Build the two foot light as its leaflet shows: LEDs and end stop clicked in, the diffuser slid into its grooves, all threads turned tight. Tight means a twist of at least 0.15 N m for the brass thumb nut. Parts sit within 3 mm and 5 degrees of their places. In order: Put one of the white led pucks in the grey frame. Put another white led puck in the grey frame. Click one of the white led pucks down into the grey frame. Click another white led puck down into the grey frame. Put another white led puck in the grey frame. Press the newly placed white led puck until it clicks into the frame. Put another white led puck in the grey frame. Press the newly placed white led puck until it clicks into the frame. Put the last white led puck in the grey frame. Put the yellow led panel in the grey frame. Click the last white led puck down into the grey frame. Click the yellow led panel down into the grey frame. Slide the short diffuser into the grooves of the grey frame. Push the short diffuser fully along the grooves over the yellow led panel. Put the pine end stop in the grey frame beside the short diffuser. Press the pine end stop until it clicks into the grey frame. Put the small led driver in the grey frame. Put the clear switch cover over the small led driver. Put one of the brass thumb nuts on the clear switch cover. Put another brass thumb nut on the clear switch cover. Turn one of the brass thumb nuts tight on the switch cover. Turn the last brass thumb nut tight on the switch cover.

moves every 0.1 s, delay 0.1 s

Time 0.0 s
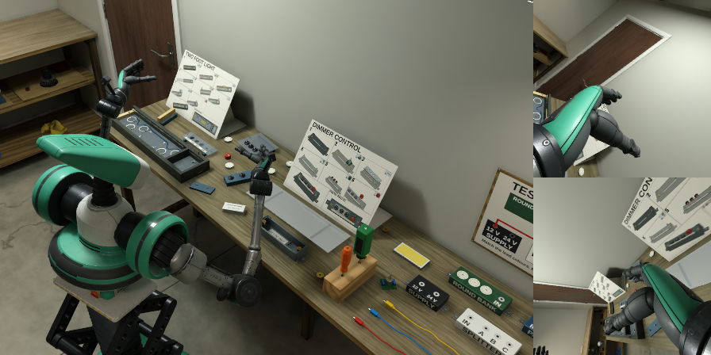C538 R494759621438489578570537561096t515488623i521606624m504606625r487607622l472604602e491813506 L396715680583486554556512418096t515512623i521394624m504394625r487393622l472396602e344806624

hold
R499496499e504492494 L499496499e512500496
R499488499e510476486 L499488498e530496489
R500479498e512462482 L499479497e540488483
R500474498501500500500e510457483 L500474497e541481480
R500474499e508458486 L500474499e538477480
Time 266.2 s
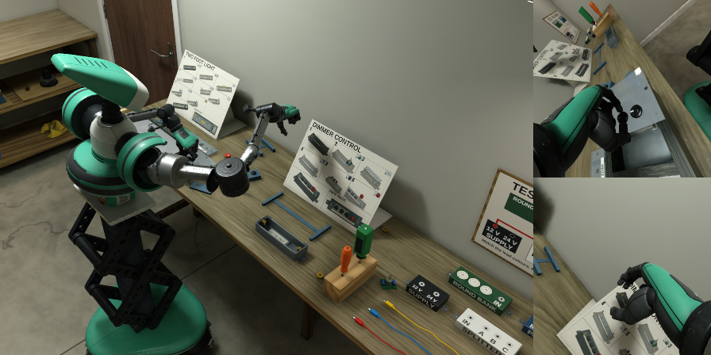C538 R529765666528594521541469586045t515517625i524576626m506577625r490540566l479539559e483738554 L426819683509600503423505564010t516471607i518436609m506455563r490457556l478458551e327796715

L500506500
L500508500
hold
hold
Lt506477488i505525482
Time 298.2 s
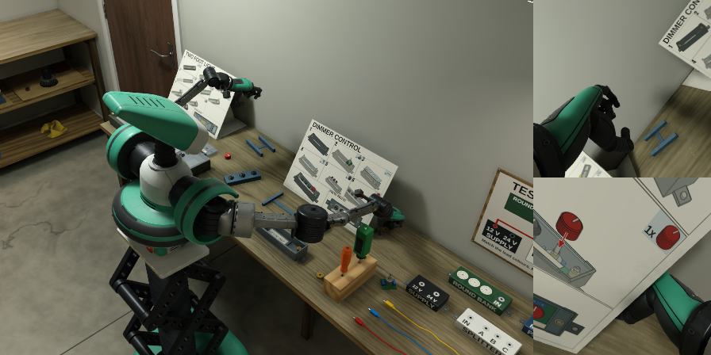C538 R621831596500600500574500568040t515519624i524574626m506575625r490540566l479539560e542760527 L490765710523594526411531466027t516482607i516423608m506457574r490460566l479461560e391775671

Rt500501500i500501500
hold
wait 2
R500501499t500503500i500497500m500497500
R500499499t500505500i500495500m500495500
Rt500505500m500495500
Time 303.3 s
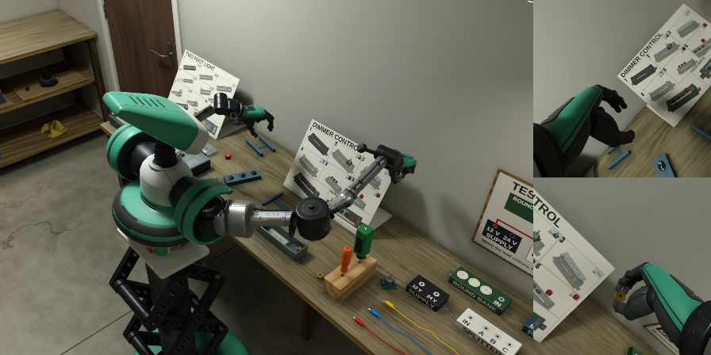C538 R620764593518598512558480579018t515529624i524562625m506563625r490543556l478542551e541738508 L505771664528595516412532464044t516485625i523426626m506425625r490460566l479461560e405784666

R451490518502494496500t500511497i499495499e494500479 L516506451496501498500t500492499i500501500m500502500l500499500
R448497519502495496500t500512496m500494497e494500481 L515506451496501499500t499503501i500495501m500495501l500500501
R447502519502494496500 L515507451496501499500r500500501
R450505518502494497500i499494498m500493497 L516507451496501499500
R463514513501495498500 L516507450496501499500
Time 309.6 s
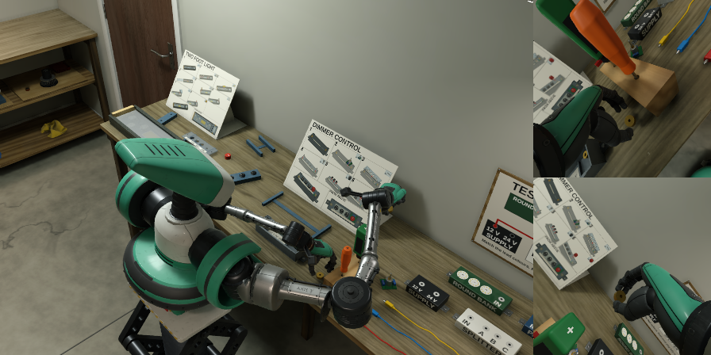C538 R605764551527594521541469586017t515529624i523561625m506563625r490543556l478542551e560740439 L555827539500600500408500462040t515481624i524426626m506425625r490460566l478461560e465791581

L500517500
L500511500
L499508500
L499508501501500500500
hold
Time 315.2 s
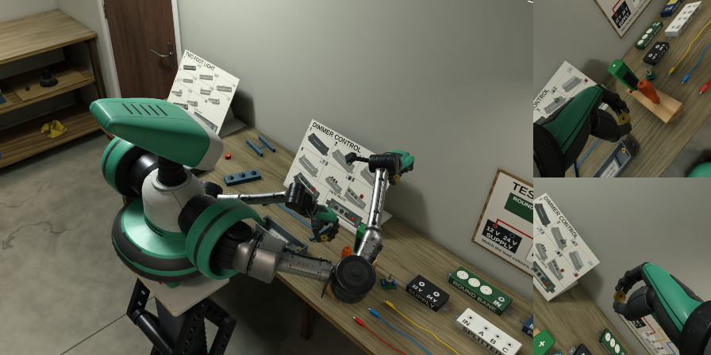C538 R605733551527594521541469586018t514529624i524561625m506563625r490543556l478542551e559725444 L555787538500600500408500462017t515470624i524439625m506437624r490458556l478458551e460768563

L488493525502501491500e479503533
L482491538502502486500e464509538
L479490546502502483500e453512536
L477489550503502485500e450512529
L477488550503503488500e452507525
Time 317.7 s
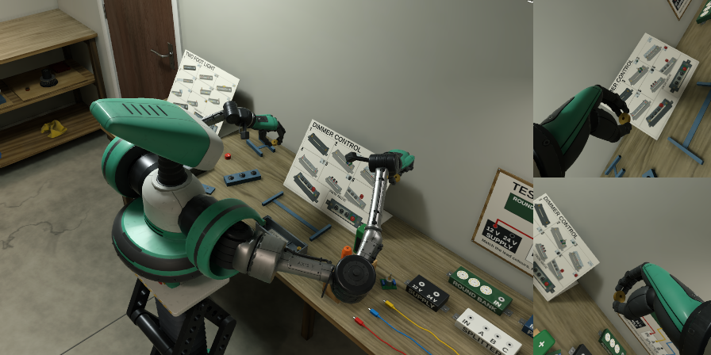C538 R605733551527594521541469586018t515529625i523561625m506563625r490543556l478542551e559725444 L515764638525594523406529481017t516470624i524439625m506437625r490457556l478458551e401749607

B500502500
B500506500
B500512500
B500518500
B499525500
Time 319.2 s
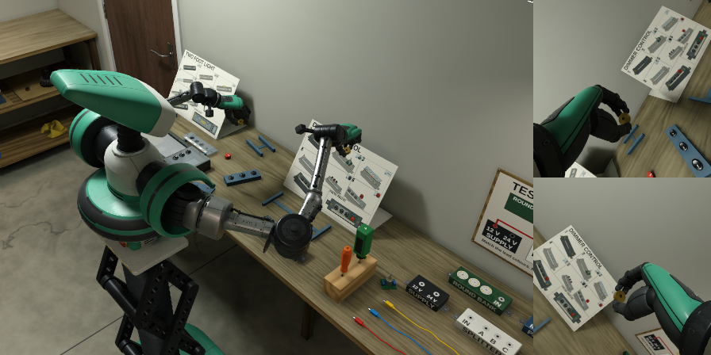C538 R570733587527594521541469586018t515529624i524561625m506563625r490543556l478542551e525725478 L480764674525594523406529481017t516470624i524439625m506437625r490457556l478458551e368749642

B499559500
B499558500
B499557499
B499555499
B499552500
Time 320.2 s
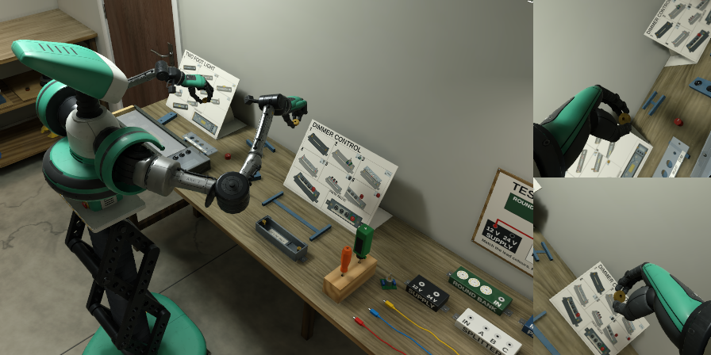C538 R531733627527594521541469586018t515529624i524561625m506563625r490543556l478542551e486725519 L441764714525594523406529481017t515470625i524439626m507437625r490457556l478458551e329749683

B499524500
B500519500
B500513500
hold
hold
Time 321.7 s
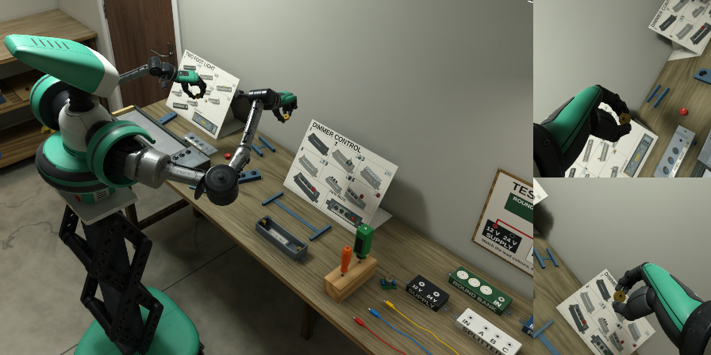C538 R524733634527594521541469585018t515529624i524561625m506563625r490543556l478542551e477725528 L434764721525594523406529481017t515470625i524439626m507437625r490457556l478458551e320749692

L492512486497494500500
L487520477495490500500
L484527469493487501500
L483531464492485501500
L482532464492484501500
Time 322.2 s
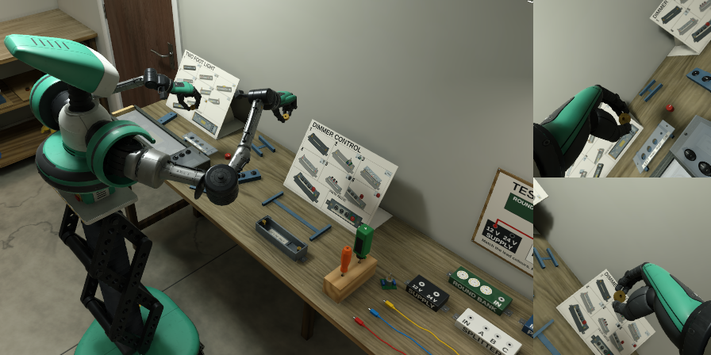C538 R524733634527594521541469586018t515529624i524561625m506563625r490543556l478542551e477725528 L428774710521596519410526464017t515470625i524439626m507437625r490457556l478458551e315753689

L482532464493484501500
L482532464493484502500
L482532464492484503500
L483531465492485504500
L484530467492486506500
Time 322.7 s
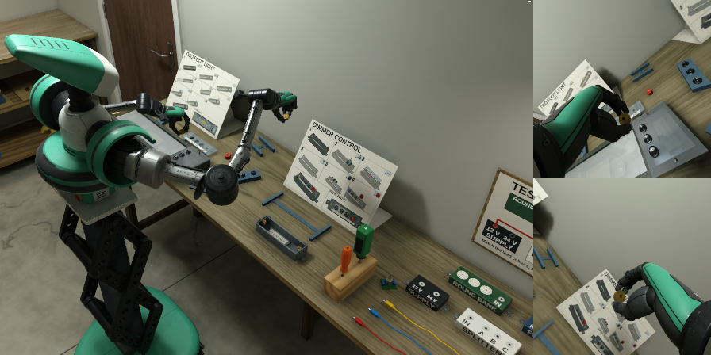C538 R524733634527594521541469586018t515529624i524561625m506563625r490543556l478542551e477725528 L419791690514598511425517436017t515470625i524439626m507437625r490457556l478458551e310763680

L486527470492487508500
L489522475493489508500t503487496m499506497
L492517481495491507500
L495510489497495504500
L498504496
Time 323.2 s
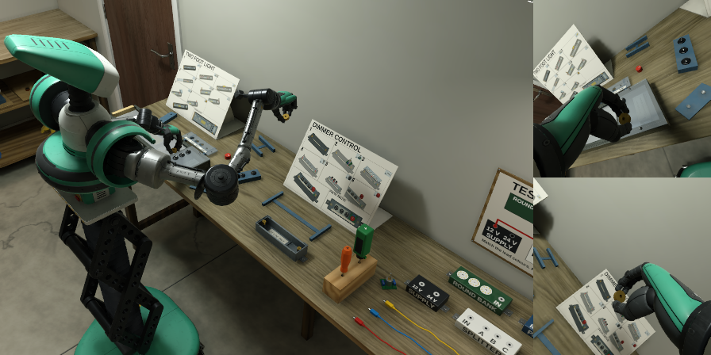C538 R524733634527594521541469586018t515529624i524561625m506563625r490543556l478542551e477725528 L412803677501600501439501421017t516470625i524439626m506438624r490457556l478458551e313772672

hold
hold
hold
L499507499500500501500
L498515497t500486496m500504498
L497520496
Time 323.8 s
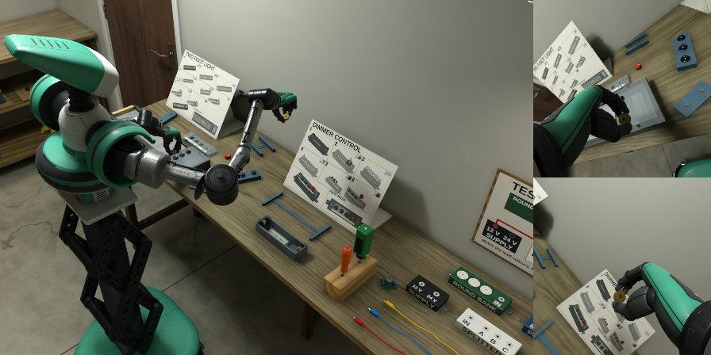C538 R524733634527594521541469586018t515529624i524561625m506563625r490543556l478542551e477725528 L412805676500600500439500421017t516470624i524439626m506438624r490457556l478458551e314773671

L498521498
L499518499
L500512500e498499500
hold
L500501500
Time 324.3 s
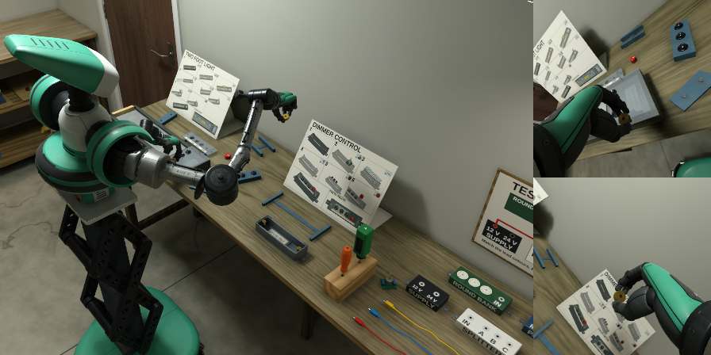C538 R524733634527594521541469586018t515529624i524561625m506563625r490543556l478542551e477725528 L411814675499600500439500421017t515470624i524439626m506437624r490457556l478458551e312773669

hold
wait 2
L500500499
L500502499500499499500
L500503499
L500504500
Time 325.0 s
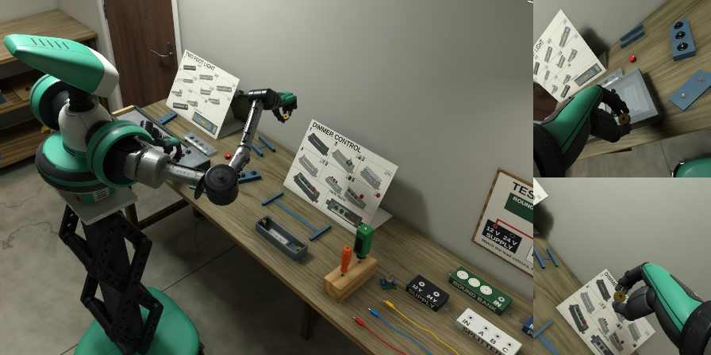C538 R524733634527594521541469586018t515529624i524561625m506563625r490543556l478542551e477725528 L411815675500600500439500420017t515470624i524439626m506437624r490457556l478458551e311773669

L500504500
L500504500
hold
hold
hold
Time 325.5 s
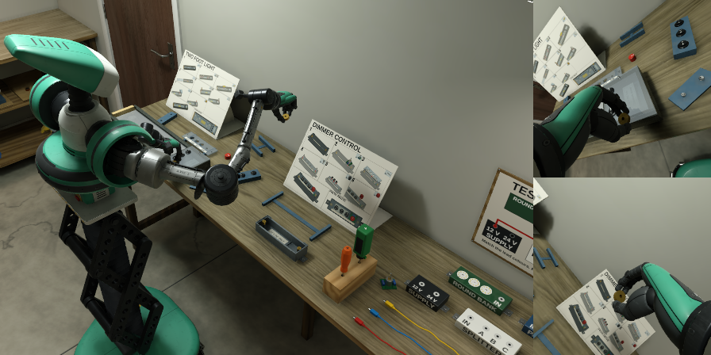C538 R524733634527594521541469586018t515529624i524561625m506563625r490543556l478542551e477725528 L411817675500600500440500420017t515470624i524439626m506437624r490457556l478458551e311774668

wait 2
L500500500500519500500
L499500500500537501500t501485496i498509497
L499500500500544500500m500506499
L499501500500545500500
L499501500500546500500
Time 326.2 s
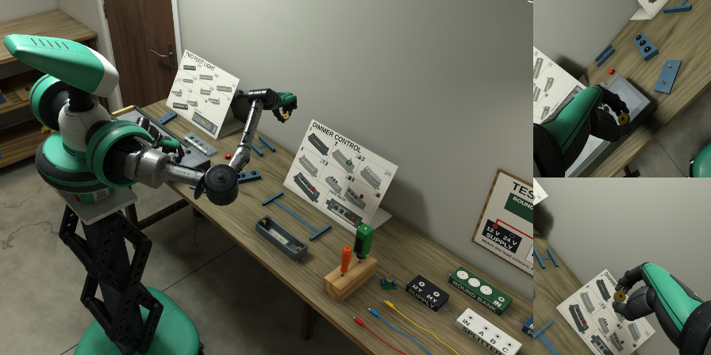C538 R524733634527594521541469585018t515529624i524561625m506563625r490543556l478542551e477725528 L411817675500600500408500460017t515470624i523439626m506437625r490457556l478458551e305764676

L498501500500545500500
L498501500500545500500
L499501501500545501500
L499501501499545500500
L499500501499545500500
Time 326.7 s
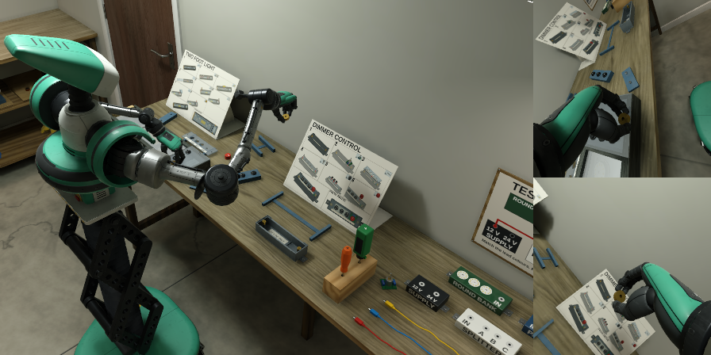C538 R524733634527594521541469585018t515529624i524561625m506563625r490543556l478542551e477725528 L410817675499600501408499540017t515470624i523439626m506437625r490457556l478458551e307751687

L499500501500546500500
L499501501500546501500
L499501500500546501500
L499501500500545501500
L500500501500545501500
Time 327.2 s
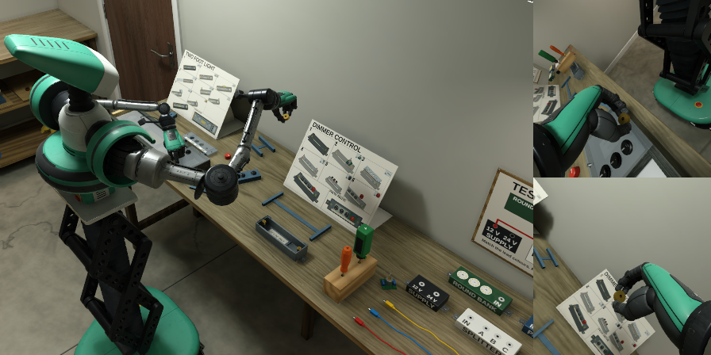C538 R524733634527594521541469585018t515529624i524561625m506563625r490543556l478542551e477725528 L410817675501600500468500595017t515470624i523439626m506437625r490457556l478458551e322755689

L500500501500545501500
L500501500501545501500
L500501500501545501500
L500500500501545501500e535493497
L501500500501542501500e531486501
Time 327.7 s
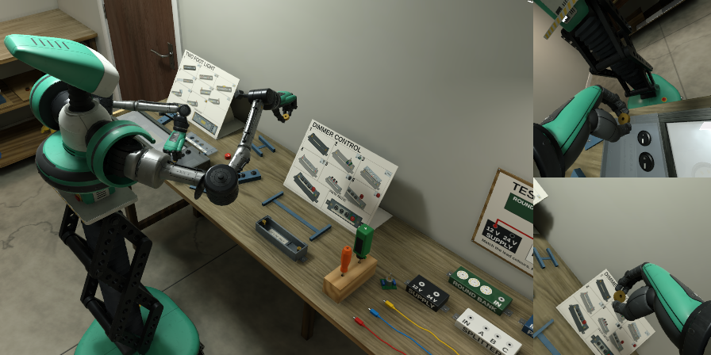C538 R524733634527594521541469586018t515529624i524561625m506563625r490543556l478542551e477725528 L410817676500600500548500588017t515470625i523440626m506437625r490457556l478458551e343755689

L500500500500527500500
L500500500500510500500
hold
hold
Lt500489497i499506498m500504498
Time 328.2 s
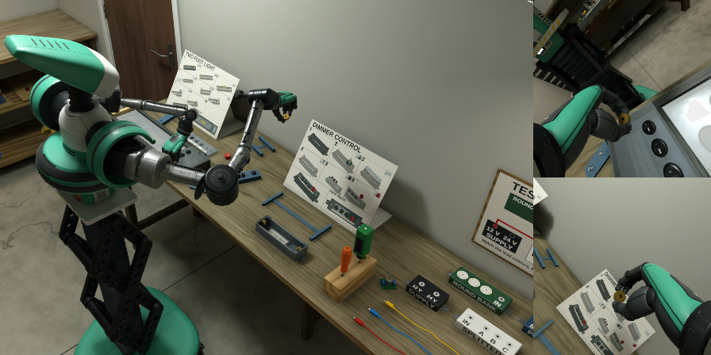C538 R524733634527594521541469585018t515529624i524561625m506563625r490543556l478542551e477725528 L410817676500600500574500568017t515470625i523439626m506437625r490457556l478458551e351751689

Lt500496499i500502499m500501499
Lt500501500i500499500m500499500
Lt500501500i500499500m500499500
Lt500502500i500498500m500498500
Lt500502500i500498500m500498500
Lt500505500i500493500m500494500r500501501l500501501
L500500500t500507500i500490500m500492501r500500503l500500503
Lr500502506l500501504
Lt500502500i500496500m500497500r500501503
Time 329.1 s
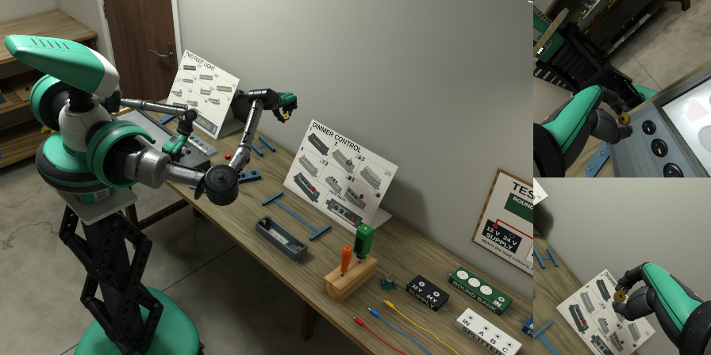C538 R524733634527594521541469586018t515529624i524561625m506563625r490543556l478542551e477725528 L410817676500600500573500568031t515477625i524431626m506430625r490458558l478459552e351751689

Lr501503504l501502504
Lr500502503
L500499500500499500500r500501503l501501503
L500496500500492500500r500500502
L501494500500483500500
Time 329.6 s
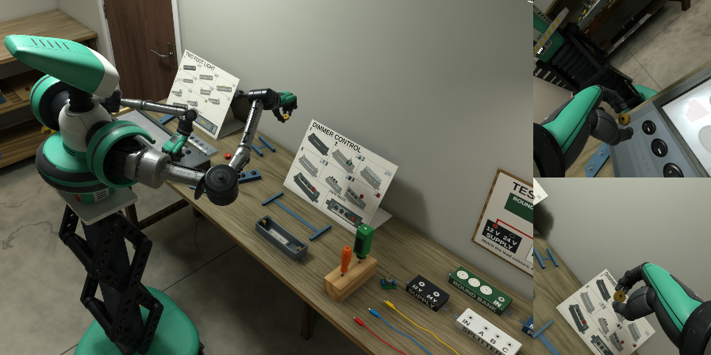C538 R524733634527594521541469586018t515529624i524561625m506563625r490543556l478542551e477725528 L410817676500600500573500568037t515479625i524427626m506427625r490461564l478461558e351751689

L500496500500467500500r500499501l500500501e479500505
L499498500500453500500r500499501e466502506
L499499501499446499500
L499500501499445499500
L499500500499444499500e449497503
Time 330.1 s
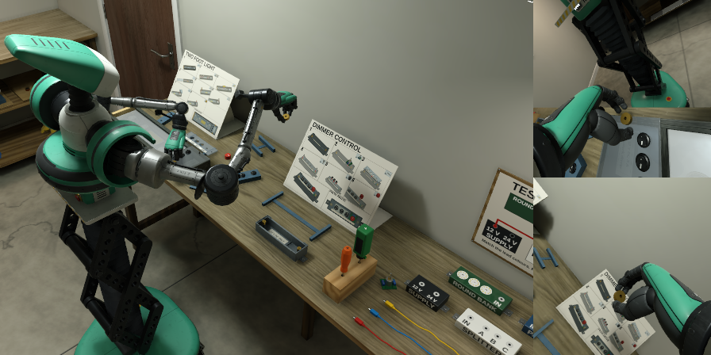C538 R524733634527594521541469586018t515529624i524561625m506563625r490543556l478542551e477725528 L410816676500600500516500599037t515479625i524427626m506427625r490460566l478461560e338752691

L499499500500444499500
L499499500500445499500
L499499500500445499500
L499500499499447499500
L500500498499451499500e471500490
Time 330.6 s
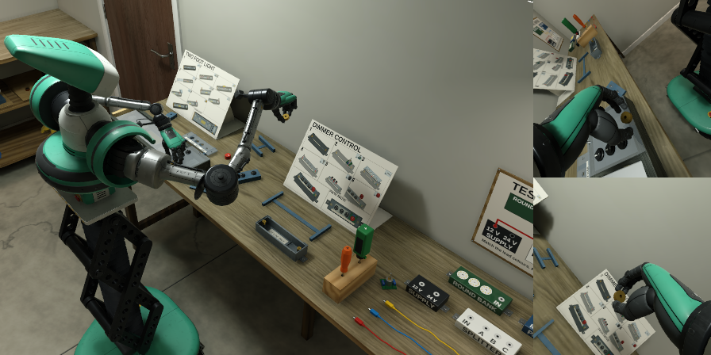C538 R524733634527594521541469586018t515529624i524561625m506563625r490543556l478542551e477725528 L410816676499600501424498565037t515479625i524427626m506427625r490460566l478461560e313749691

L501500498500453499500e476517481
L501499498500452499500e481533471
L500499499501450499500e489540466
L499500501501447499500
L500499501501444499500
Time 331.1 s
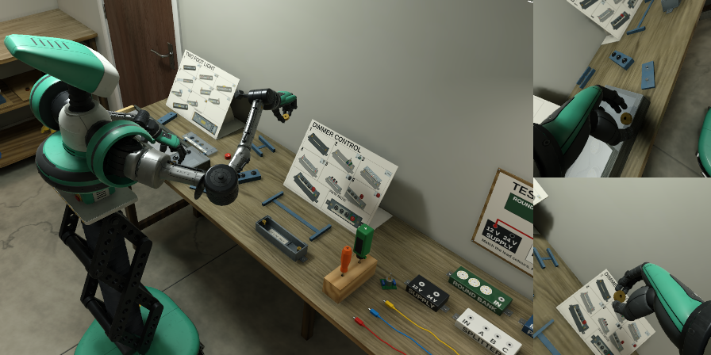C538 R524733634527594521541469586018t515529624i524561625m506563625r490543556l478542551e477725528 L410816675499600499402499482037t515479625i524427626m506427625r490460566l478461560e303759679

L501499501501444500500
L501500500501444501500
L500500499500444501500
L500500498501454501500
L500499498501476501500
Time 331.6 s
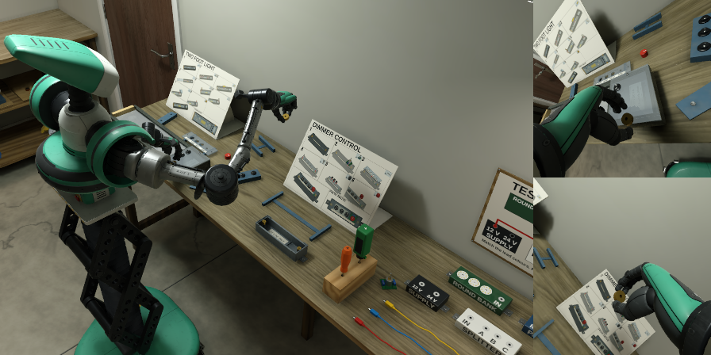C538 R524733634527594521541469586018t515529624i524561625m506563625r490543556l478542551e477725528 L410816676501600499464499407037t515479625i524427626m506427625r490460566l478461560e316781658

Rt500508499i499496499
hold
hold
hold
hold
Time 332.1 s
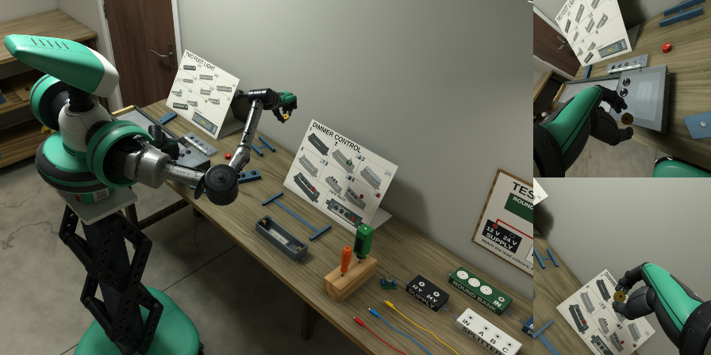C538 R524733635527594521541469586018t515529625i524561625m506563625r490543556l478542551e477725528 L410816675500600500484500401037t515479625i524427626m506427625r490460566l478461560e322784654

L501503499t500496500i500503500m501502500
L501506499t500494500i500506500m501505500
L501504499t500494500i500506500m500505500
L500501499t500494500i500506500m500505500
Lt500495500i500506500m500505500
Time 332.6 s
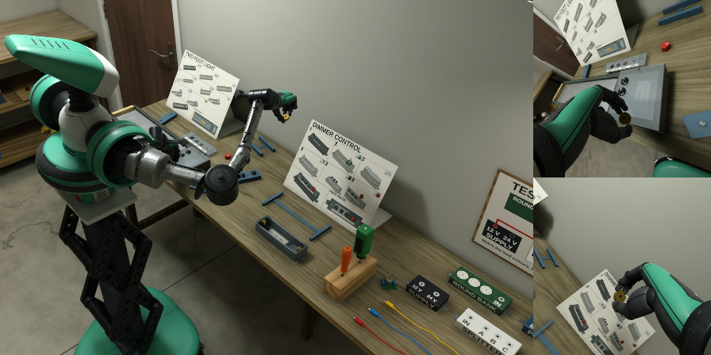C538 R524733634527594521541469585018t515529625i524561625m506563625r490543556l478542551e477725528 L411817675500600500484500401027t515474625i524432626m507431625r490460566l478461560e322784653

Lt500495500i500506500m500505500
Lt500500499i500501499m500505500
L500500500500503500500t500496499i500503499m500501500
L500500500500519500500t501490497i499506498m500503498r500500499l501500499e483490516
L500500500500536500500t501487497i499507499m500504498r500500497l501500497
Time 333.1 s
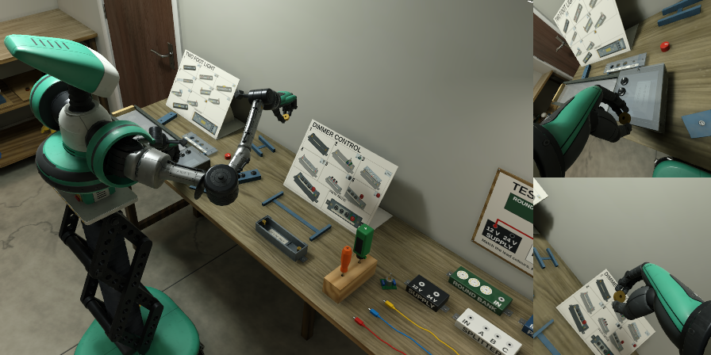C538 R524733634527594521541469586018t515529625i524561625m506563625r490543556l478542551e477725528 L411817675500600500483500402020t515471625i524436626m506436626r490460566l478461560e322784654

L499500501500545500500m500505498
L499500501500547500500t501486496i499506498r500500497l501500497
L499500501500547500500t501485496i499507498m499506498r500500497l501499497e471463537
L500500501500547499500i499508497r500500497
L500500501500548500500r500500497l500500498
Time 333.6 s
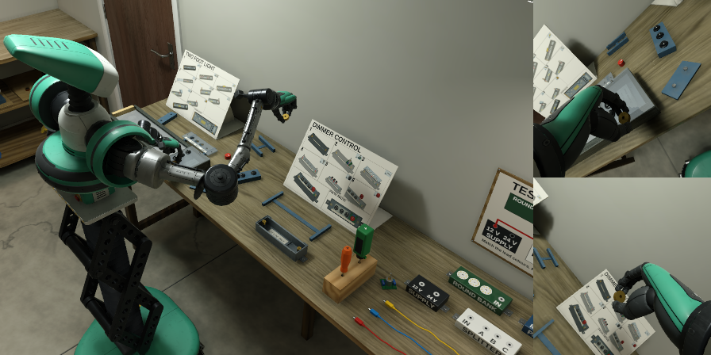C538 R524733634527594521541469585018t515529625i524561625m506563625r490543556l478542551e477725528 L410817675499600500419499441017t516469624i524437626m506436625r490460562l479461556e306770670

L500500501499548500500r500499497l500500498
L499500501499547500500t500485495l500500498
L499500501500546500500
L500500502500547500500r499499498l500499499
L500499502499547499500
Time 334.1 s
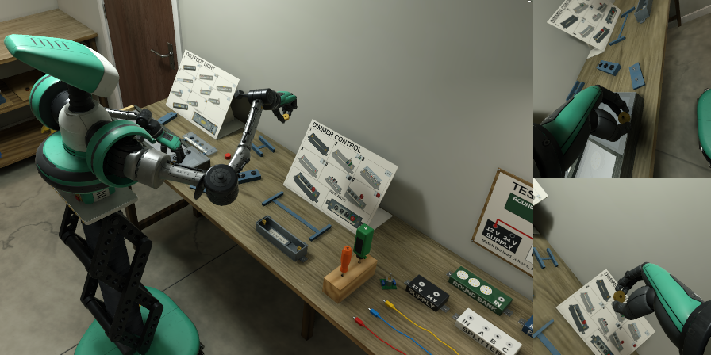C538 R524733634527594521541469585018t515529625i524561625m506563625r490543556l478542551e477725528 L410818675499600501403499524016t516469624i524438625m505437625r491459558l479460552e305754685

L501499501499548499500
L501500501499548500500m501506497r500499499l500499499
L501499500500548500500
L501499500500548500500
L501499500500547501500
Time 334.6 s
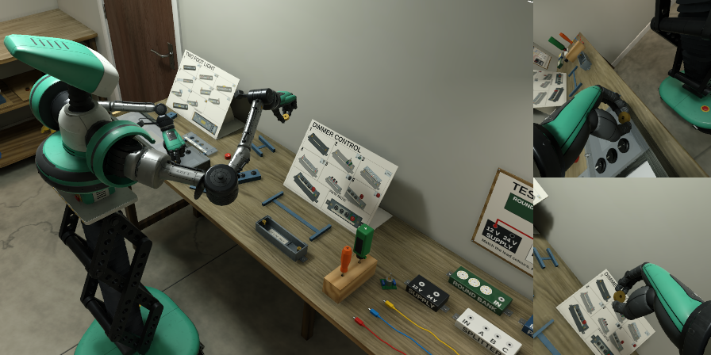C538 R524733634527594521541469586018t515529625i524561625m506563625r490543556l478542551e477725528 L410818676501600500455500589016t516468624i524437625m506436625r490458556l478459551e321756688

L501499500500547501500
L501499500501547501500
L500499500501548501500
Rt501509497i499497499m500496498 L500499499501548501500e537490498
L501499499501544501500t499488497i498507498r500499500e532482502
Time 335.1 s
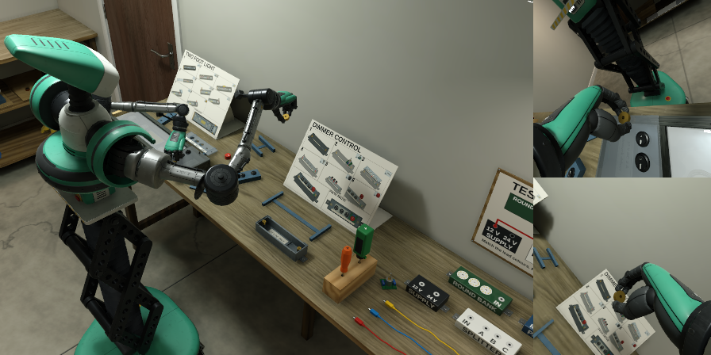C538 R524733634527594521541469586018t515529625i524561625m506563625r490543556l478542551e477725528 L410818676501600500539500592017t516469624i524437625m507436625r490458556l478458551e343756688

L500499500500528501500t499489497m500505498
Lt499488496
Lt500489497i499506498
Lt500490497
Lt500492498i499504499m500503499
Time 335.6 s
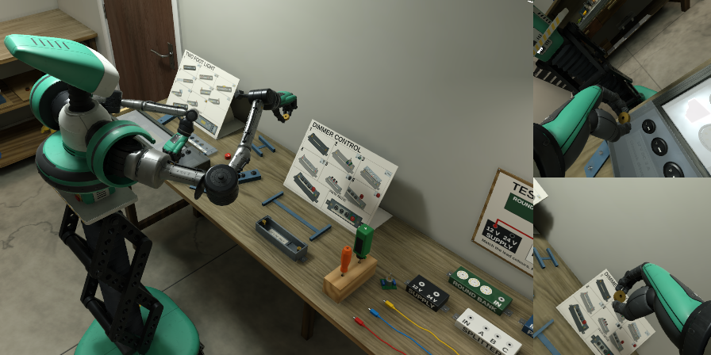C538 R524733634527594521541469586018t515529624i523562625m506563625r490543556l478542551e477725528 L410818676500600500574500568017t515469624i524438625m507436625r490457556l478458551e352752688

Lt500497500i500501500m500501500
Lt500501500i500499500m500499500
Lt500501500i500499500m500499500
Lt500502500i500498500m500498500
Lt500502500i500498500m500498500
Lt500506500i500494500m500495500r500501501l500501501
Lt500507500i500492500m500493500r500500503
Lm500495500r500501504l501502505
Lr500503504l501501504
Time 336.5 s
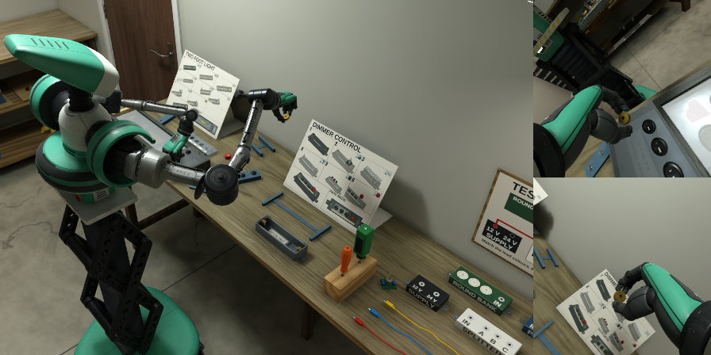C538 R524733634527594521541469586018t515529624i523562625m506563625r490543556l478542551e477725528 L410818676500600500573500568031t515476625i524430626m507429625r490458557l478459552e352752688

Lr500502505
Lr500500504l500499503
Rt499508498m500496499 L500499500500499500500r500499503
L500497499500492500500r500500502l500500502
L500495499500483499500
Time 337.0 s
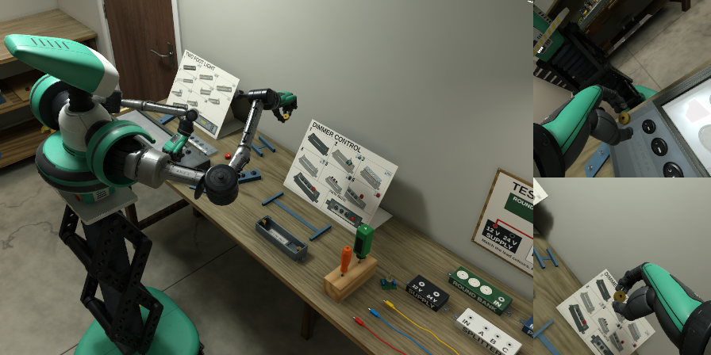C538 R524733634527594521541469586018t515529624i523562625m506563625r490543556l478542551e477725528 L410817676500600500573500568037t515479625i524427626m507427625r490459564l478460557e352752688

L500496499500467499500r500501501l500501501e478500507
L499498500500453500500
L499499500499446500500r500500501
L499499500499445499500l501500501
L499500500500444499500
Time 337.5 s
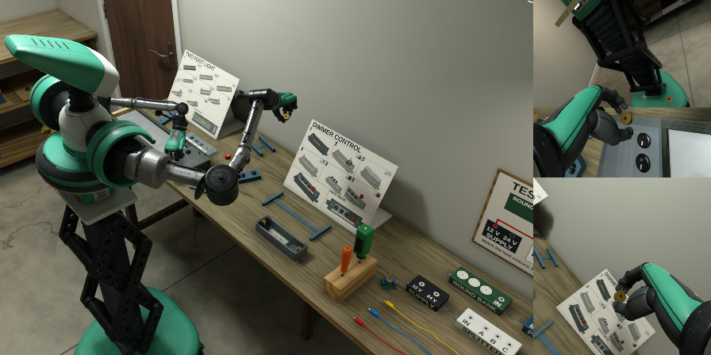C538 R524733634527594521541469586018t514529624i523562625m507564625r490543556l478542551e477725528 L411816675499600500516500599037t515479625i524427626m507427625r490460566l478461559e339753691

L499500500500444499500e449493501
Rt502508498m500495498 L499499500500445499500
L499499499499445499500
L500500499499447499500
L500500498500450499500e471504487
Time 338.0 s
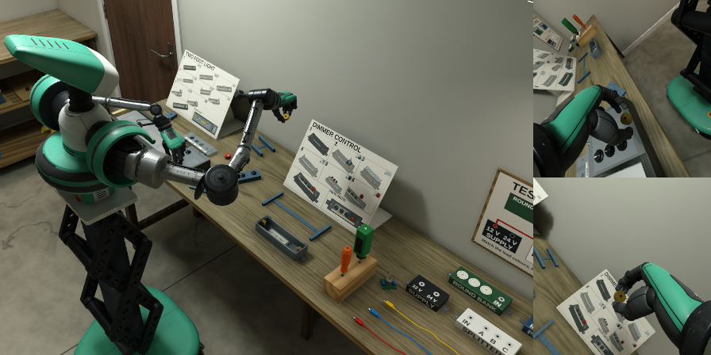C538 R524733634527594521541469586018t515529624i523562625m507563625r490543556l478542551e477725528 L410816675499600500424499565037t515479625i524427626m507427625r490460566l479461560e313750690

L501500497500452499500e475523476
L501500498500451499500e481536467
L500500500501448499500
L500499501501445499500
L501499501501444499500
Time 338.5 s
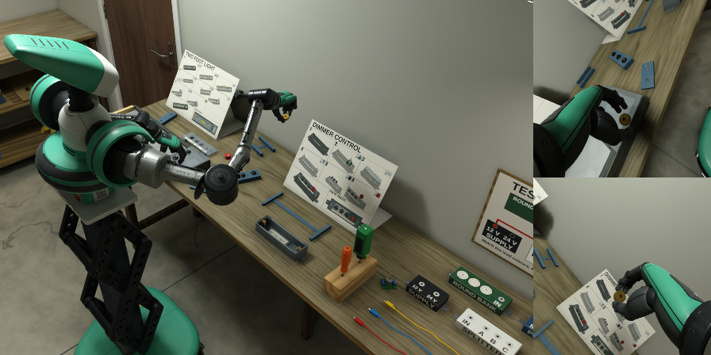C538 R524733634527594521541469586018t515529624i523562625m507563625r490543556l478542551e477725528 L410816674499600499402499480037t515479625i524427626m507427625r490460566l479461560e303761678

L501499501501444500500
L501499500501444501500
L501500499501444501500
L500500498501456500500
L500499498501478500500
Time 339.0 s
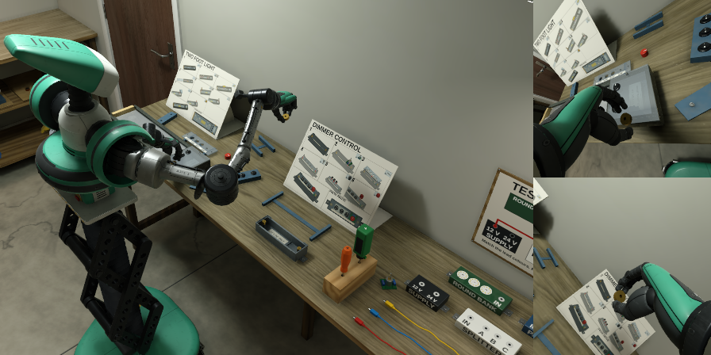C538 R524733634527594521541469586018t515529624i523562625m507563625r490543556l478542551e477725528 L411816675500600499466499406037t515479625i524427626m507427625r490460566l479461560e318782656

hold
hold
Rt499508498 L499500501500500501500
L500500500
hold
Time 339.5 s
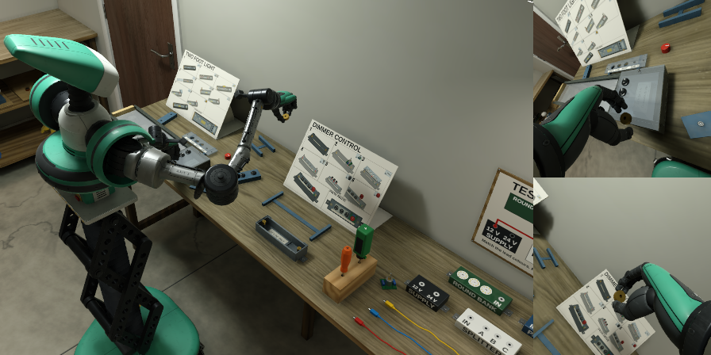C538 R524733635527594521541469586018t515529624i523562625m507563625r490543556l478542551e477725528 L411816675500600500485500401037t515479625i524427626m507427625r490460566l479461560e323784652

hold
hold
L500503500t500494500i500506500m500505500
L500505501
L500504500t500494500i500506500m500505500
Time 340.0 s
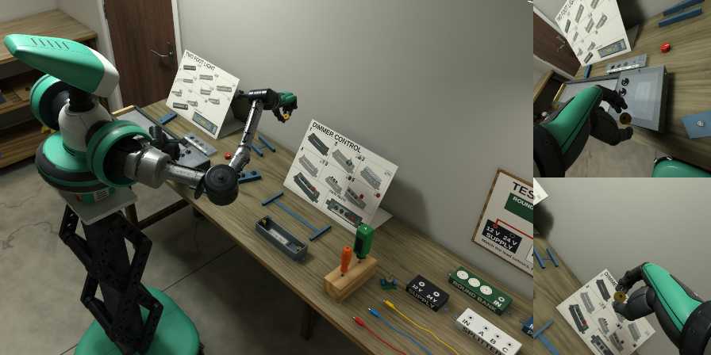C538 R524733634527594521541469585018t514529624i523562625m507563625r490543556l478542551e477725528 L411816675500600500485500401034t515478625i524428626m507428625r490460566l479461560e323785652

L500501500t500495500i499506500m500505500
Lt500495500i500506500m500505500
Rt501508498 Lt500495500i500506500m500505500
Lt500497499i500502499m500502499
L500500500500503500500t501492497i499503498m499504498r500500498l500500499
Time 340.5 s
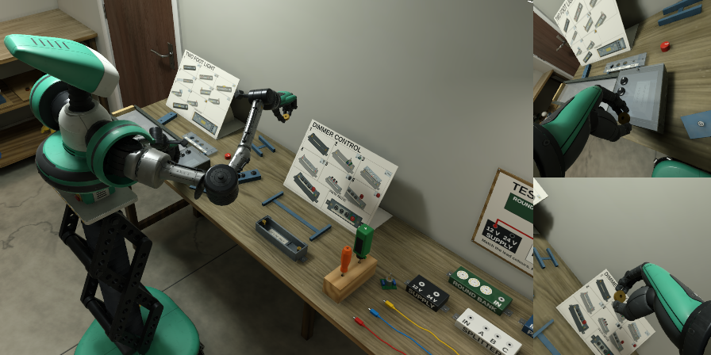C538 R524733634527594521541469586018t514529624i523562625m507563625r490543556l478542551e477725528 L411817675500600500485500401019t515470625i524437626m507435626r490460566l479461560e323785652

L500500500500519500500t501486496i498506498m499506497r500500497l500500497
L499500500500537500500t501485495i499507498m499507497e467482528
L499499500500545500500r500500497l501500497
L499499501500547500500i499506498r500500497
L500499501500547499500r500500497l501499498
